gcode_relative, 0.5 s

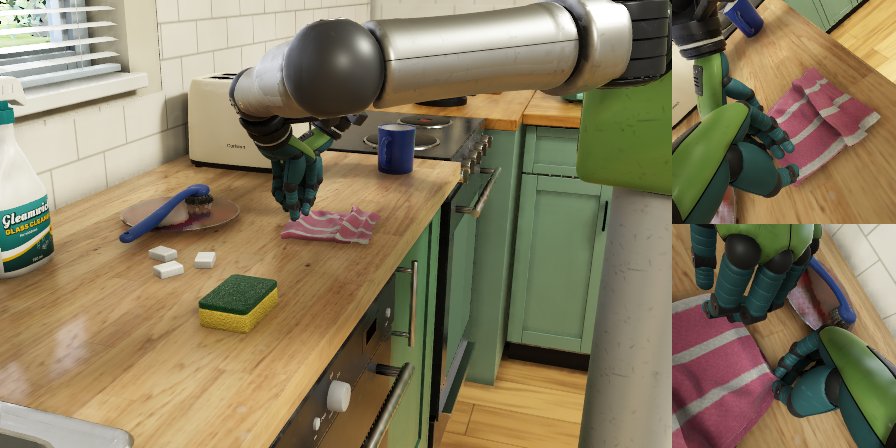R 564 126 14, -4 -4 -100, 68 73 -6, 0, tips 15 42 122, 21 57 124, 4 57 124, -12 56 122, -28 57 109. L 497 224 46, -1 0 -100, -22 98 0, 13, tips 15 -33 124, 21 -60 125, 4 -61 125, -13 -61 122, -27 -63 110. Camera -150 1097 391, 52 -79 -32, -83 -55 1

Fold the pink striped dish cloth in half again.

T1 G91 G1 X0.4 Y0.6 Z0.0 A-0.1 B0.4 C-2.2 S0.0
T1 M100 (thumb) 0.1 1.9 -0.2
T1 M100 (index) 0.1 -2.0 -0.2
T1 M100 (middle) 0.0 -2.5 -0.2
T1 M100 (ring) 0.0 -2.4 0.0
T1 M100 (little) 0.0 -2.0 0.0
T2 G91 G1 X0.0 Y-10.9 Z-6.5 A0.0 B0.0 C0.0 S12.7
